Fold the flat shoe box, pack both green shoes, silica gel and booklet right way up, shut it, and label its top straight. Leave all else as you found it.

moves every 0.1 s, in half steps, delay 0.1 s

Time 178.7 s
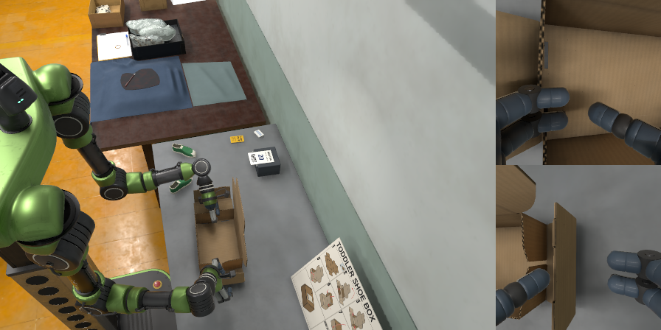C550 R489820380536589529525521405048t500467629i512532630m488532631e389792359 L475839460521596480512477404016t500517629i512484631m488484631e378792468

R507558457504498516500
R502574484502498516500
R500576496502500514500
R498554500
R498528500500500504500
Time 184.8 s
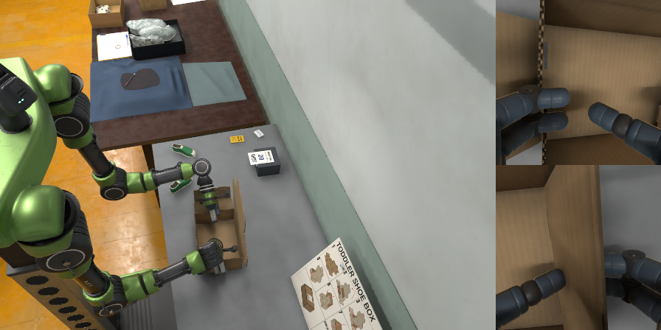C550 R482850413517598500515497401021t500482627i512520629m488520629e397792359 L475839460521596479512476404015t500517629i512484630m488485630e378792468

R499538494t500511494m500489496
R499544494 Lm500498501
R499536494t500506498 L498508500498500500500i500497502
Rt500504501i500491498m500490498
hold
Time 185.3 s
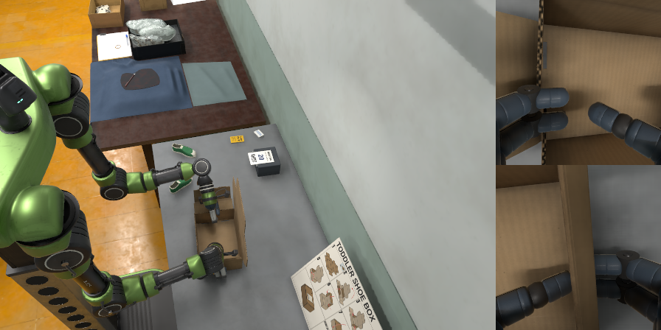C550 R483855412517598502515500401009t500489622i512515627m488515627e397792359 L475839460521596479512476404016t500517629i512484630m488484631e378791468

hold
hold
hold
hold
R496514500
R498518498t500503500i500494499m500493498 Li500498503
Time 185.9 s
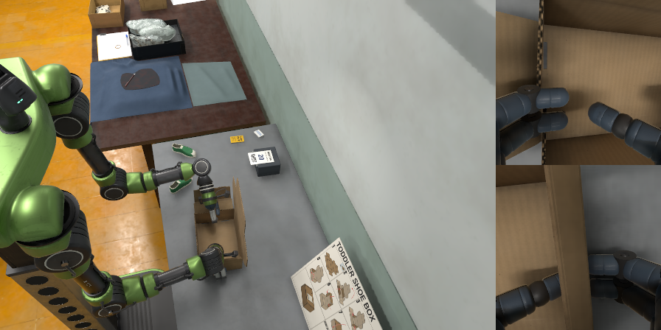C550 R483855411517598502515500401007t500489624i512513627m488513627e397792359 L475839459521596479512477404016t500517629i512484630m488484630e378792468

R498524498t500502501i500495499m500494498
R498528498
R498526498t500502500m500495499
R496528500t500504498i500497500m500496500
R496530500t500505498i500495500m500495500
